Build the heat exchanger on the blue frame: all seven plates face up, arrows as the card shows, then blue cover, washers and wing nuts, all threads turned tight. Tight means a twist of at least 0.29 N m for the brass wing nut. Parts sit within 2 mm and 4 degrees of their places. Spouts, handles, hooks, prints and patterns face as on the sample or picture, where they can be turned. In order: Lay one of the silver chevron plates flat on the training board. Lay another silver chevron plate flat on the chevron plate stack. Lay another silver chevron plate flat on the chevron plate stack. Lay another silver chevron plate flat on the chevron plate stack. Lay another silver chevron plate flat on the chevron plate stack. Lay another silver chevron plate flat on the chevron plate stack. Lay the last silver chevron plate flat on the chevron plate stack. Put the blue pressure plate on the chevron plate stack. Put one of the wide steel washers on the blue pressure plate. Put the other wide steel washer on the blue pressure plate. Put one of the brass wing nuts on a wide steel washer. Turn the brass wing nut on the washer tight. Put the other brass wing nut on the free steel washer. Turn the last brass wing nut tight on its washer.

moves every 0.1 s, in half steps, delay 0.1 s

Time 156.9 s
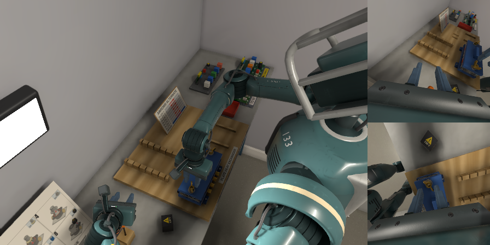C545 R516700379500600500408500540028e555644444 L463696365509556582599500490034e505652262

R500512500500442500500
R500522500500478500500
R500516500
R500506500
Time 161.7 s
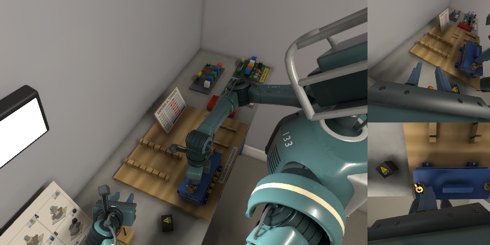C545 R520708384500600500519500598000e561657448 L463696365509556582599500490034e505652262

R504500463500464500500
R490500462500464500500
R476500468500466500500
R469500481500466500500
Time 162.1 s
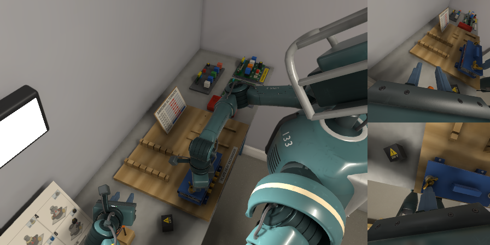C545 R521708377500600500493500600000e557656443 L463696365509556582599500490034e505652262

R464500493498464501500
R462500510498464501500
R466500522500466500500
R480500532500466500500
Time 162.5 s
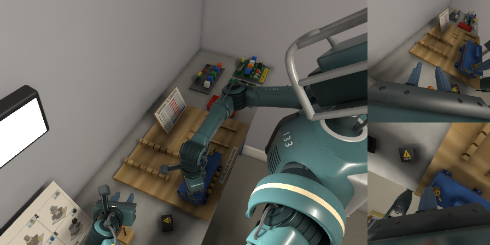C545 R514708375500600500467500594000e555653439 L463696365509556582599500490034e505652262

R490500539500466500500
R507502541500466500500
R521502535500464500500
R532500523501464502500
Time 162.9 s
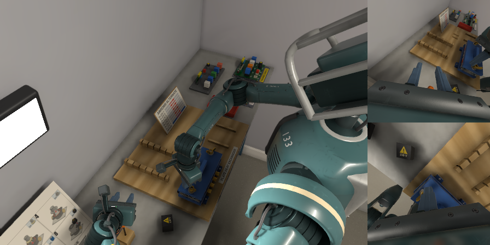C545 R512708382500600499444501583000e556651443 L463696365509556582599500490034e505652262

R537500511500466500500
R537500495500466500500
R533500481502464499500
R525500467502464499500
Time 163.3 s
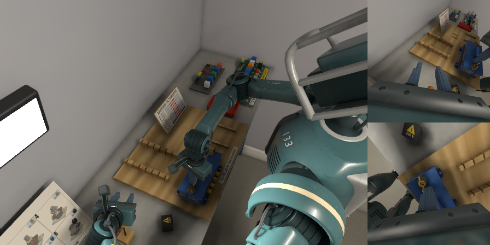C545 R519708385499600500424500565000e559650449 L463696365509556582599500490034e505652262

R513500461500466500500
R497500461500466500500
R484500464499464498500
R471500474499464498500
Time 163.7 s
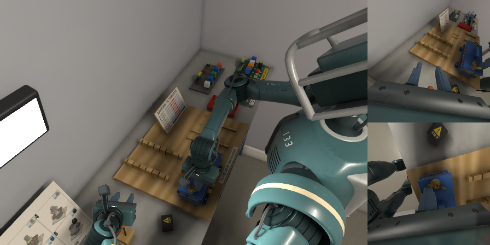C545 R522708378500600500410499543000e556650445 L463696365509556582599500490034e505652262

R463500486500466500500
R461500503500466500500
R464500516498466501500
R471500528498466501500
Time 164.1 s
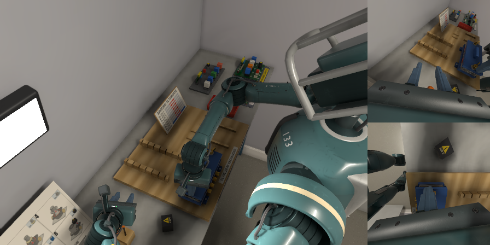C545 R515709375501600500402500518000e553648439 L463696365509556582599500490034e505652262

R485500535500466500500
R499500540501464502500
R513502538501464502500
R526502528500466500500
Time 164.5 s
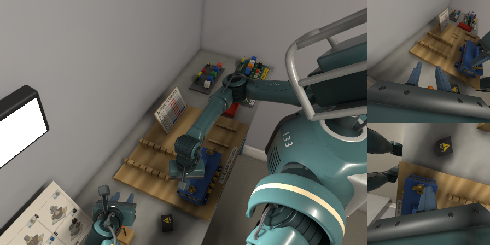C545 R512709381500600500400500491000e555646443 L463696365509556582599500490034e505652262

R534500516500466500500
R539500504502464499500
R538500490502464499500
R528500474499466498500
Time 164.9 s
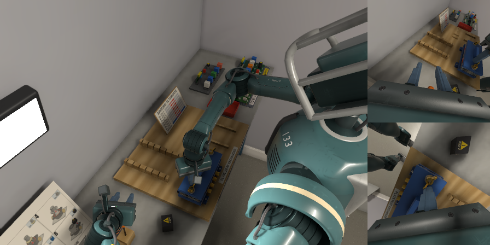C545 R518709385499600500406499466000e558645449 L463696365509556582599500490034e505652262

R518500465499466498500
R507502461502464499500
R493500462500464500500
R478500469500466500500
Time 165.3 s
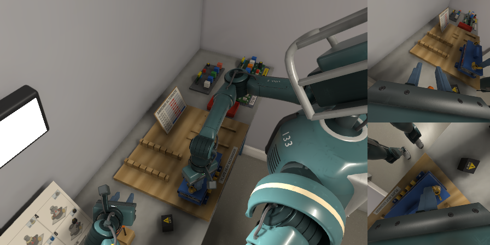C545 R522709379500600500418500442000e556645446 L463696365509556582599500490034e505652262

R467500475499466498500
R461500490500466500500
R462500507498464501500
R468500524498464501500
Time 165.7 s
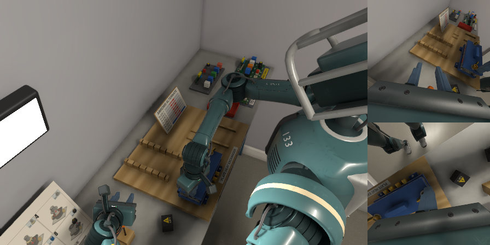C545 R516709374500600501436501423000e552644439 L463696365509556582599500490034e505652262

R475500533498466501500
R490500539500466500500
R506500539500466500500
R519500533500466500500
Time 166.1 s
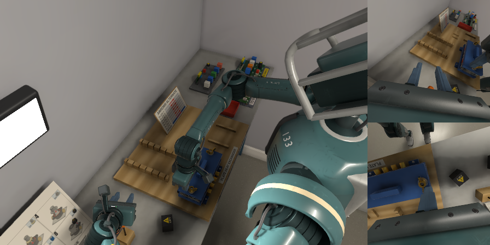C545 R511709380500600499459500409000e553643442 L463696365509556582599500490034e505652262

R530500524500464500500
R536500509502464499500
R539502497502464499500
R536502481500466500500
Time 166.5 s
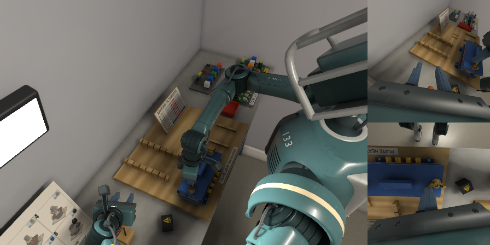C545 R517709385500600500484500401000e556641448 L463696365509556582599500490034e505652262

R527500470500466500500
R511500463500466500500
R498500460500464500500
R484500464500464500500
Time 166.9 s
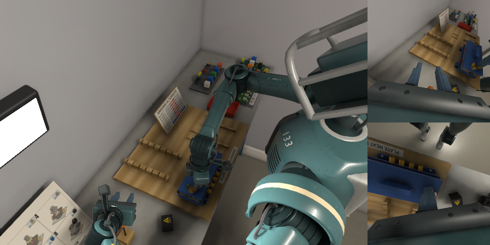C545 R522709380500600500510500401000e555641446 L463696365509556582599500490034e505652262

R473500473500466500500
R464500488499466498500
R462500497500468500500
R473500501500480500500
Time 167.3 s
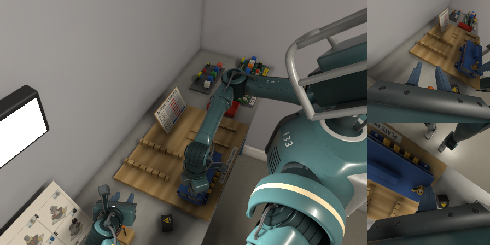C545 R517709374500600500536500407000e552641440 L463696365509556582599500490034e505652262

R491498502
R498488501
R504480505500500503530
R512484521
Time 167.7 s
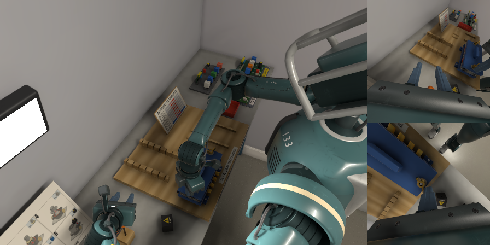C545 R514708374501600500544500410000e551640438 L463696365509556582599500490034e505652262

R516494539
R511500530e513504526
hold
R502500499
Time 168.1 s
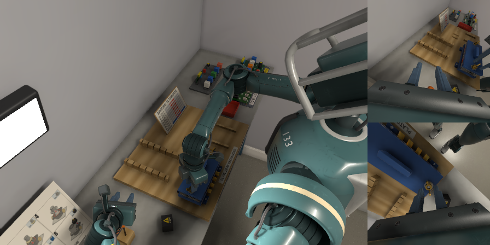C545 R517706380499600500545500410029e554639444 L463696365509556582599500490034e505652262

hold
R501502502
R500510500
R499520498
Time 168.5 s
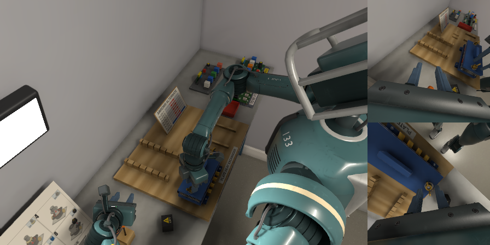C545 R517706380499600500545500410030e554639444 L463696365509556582599500490034e505652262

R499524498
R500522500
R500514500
hold
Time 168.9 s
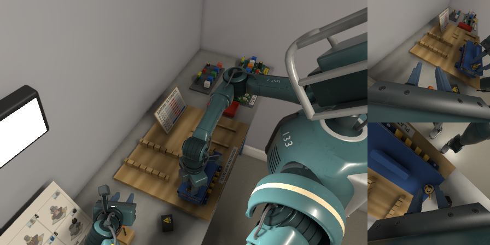C545 R517711380500600500545500410030e554642444 L463696365509556582599500490034e505652262

hold
R502500499500500500470
hold
hold
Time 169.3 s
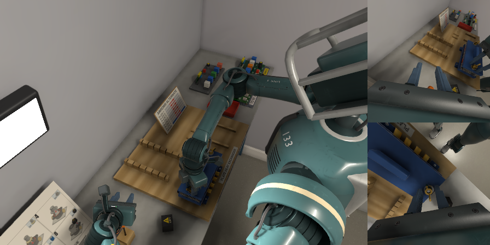C545 R517712380500600500545500410027e554642444 L463696365509556582599500490034e505652262

hold
hold
hold
R499500498500508500500
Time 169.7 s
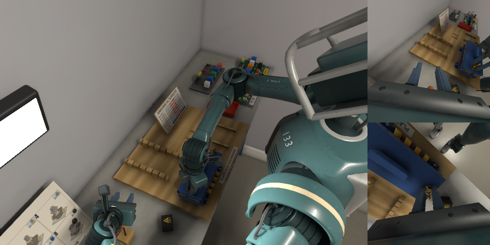C545 R517712380499600500544500410016e554642444 L463696365509556582599500490034e505652262

R499500498500546500500
R499500498500586500500
R499500498498606501500
R499500498498610501500
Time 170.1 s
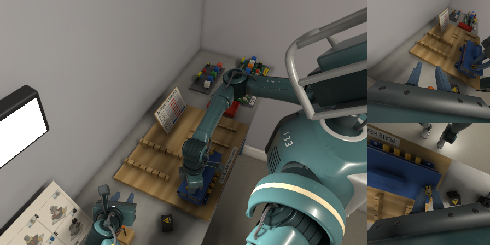C545 R517712380500600500504500400016e554643444 L463696365509556582599500490034e505652262

R500500497498610501500
R500500497498612501500
R500500497497612500500
R500500497497612500500
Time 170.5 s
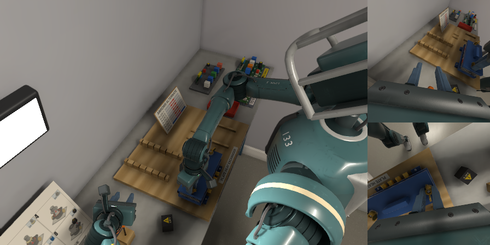C545 R517712380499600500431500428016e555646444 L463696365509556582599500490034e505652262

R500500497500612500500
R500500497500612500500e506524498
R499500498498612501500
R498500501498612501500
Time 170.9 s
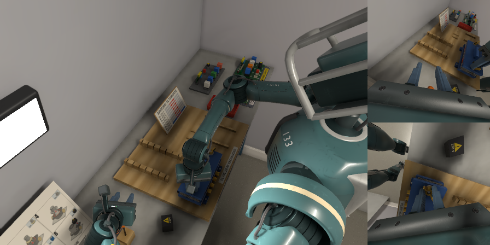C545 R517712379500600500400500501018e556649444 L463696365509556582599500490034e505652262

R500500503500612500500
R501500502500604500500
R501500502499566498500
R501500502499526498500
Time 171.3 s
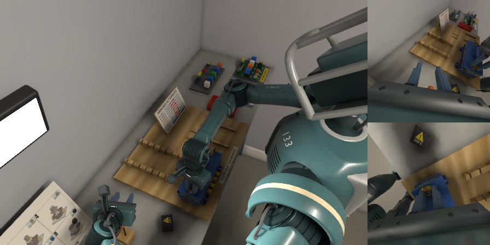C545 R517712379499600500427499568018e557654443 L463696365509556582599500490034e505652262

hold
hold
R501500502502512499500
R501500502502518499500
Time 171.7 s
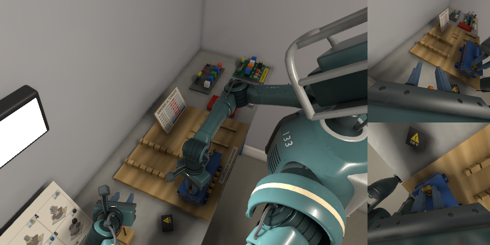C545 R517712379499600499430500572018e557654443 L463696365509556582599500490034e505652262

R501500502502516499500
hold
hold
R500500500499510498500
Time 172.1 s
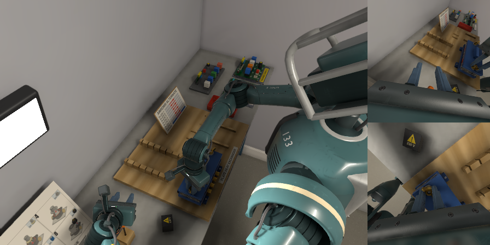C545 R517712379499600500436500577018e557654443 L463696365509556582599500490034e505652262

R500500500499518498500
hold
hold
hold
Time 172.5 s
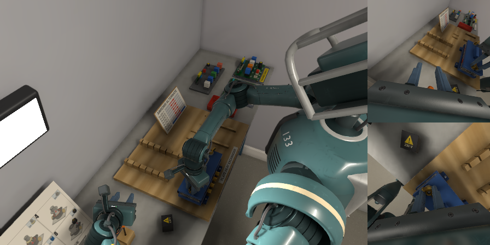C545 R517712379499600500440500580018e557655443 L463696365509556582599500490034e505652262

R501500502500512500500
R501500502500520500500
hold
hold
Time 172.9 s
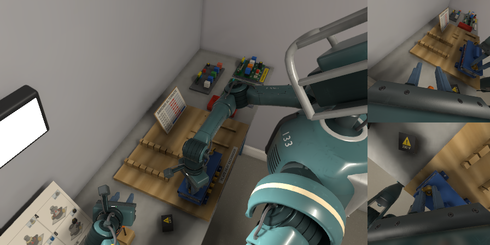C545 R516712379499600500446500584018e558655443 L463696365509556582599500490034e505652262

hold
R500500500499514498500
R500500500499520498500
hold
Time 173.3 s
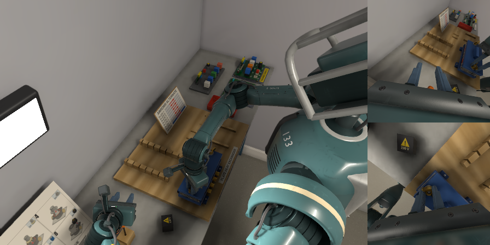C545 R516712379499600500448500586018e558655443 L463696365509556582599500490034e505652262

hold
R500500500500508500516
hold
hold
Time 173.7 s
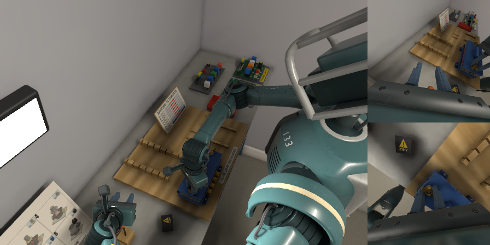C545 R516712380499600500453500588025e558656443 L463696365509556582599500490034e505652262

R502500499499502498500
R503496500
R503472503
R505444506
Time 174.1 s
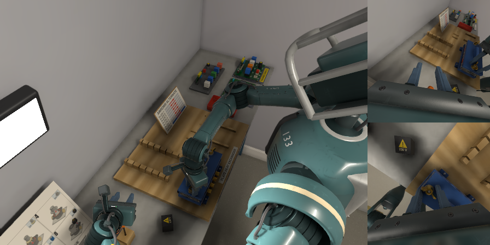C545 R517711380500600499454501589034e558656443 L463696365509556582599500490034e505652262

R518426516
R530422527
R539420538
R543424540e519448549
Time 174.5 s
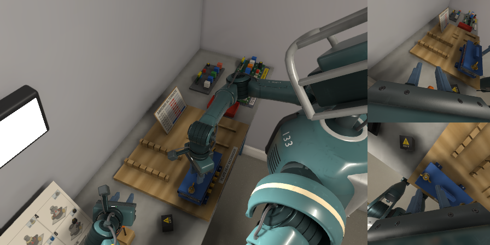C545 R521695384499600499454500589034e558649448 L463696365509556582599500490034e505652262

R530452527e513454536
Re504480512
hold
hold
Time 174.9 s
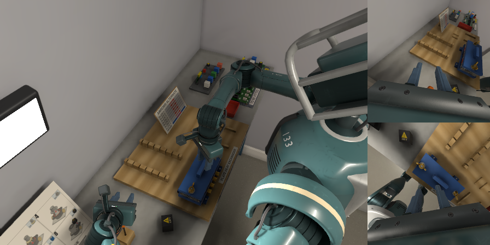C545 R526686389499600499454500589034e561641455 L463696365509556582599500490034e505652262

R502500499
hold
hold
hold
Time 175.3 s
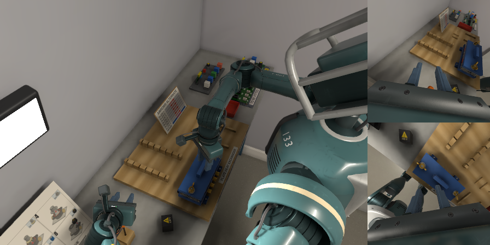C545 R527687389500600499454500589034e561641455 L463696365509556582599500490034e505652262

hold
hold
hold
hold
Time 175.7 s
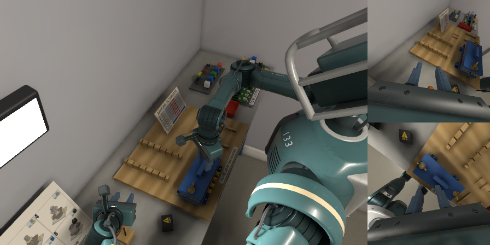C545 R527687389500600499454500589034e561641455 L463696365509556582599500490034e505652262

hold
hold
hold
hold
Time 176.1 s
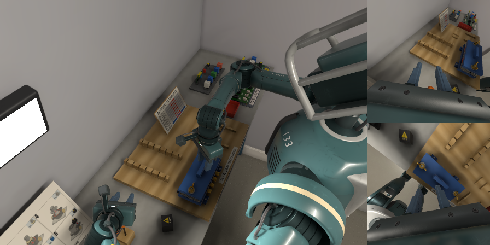C545 R527687389500600499454500589034e561641455 L463696365509556582599500490034e505652262

done
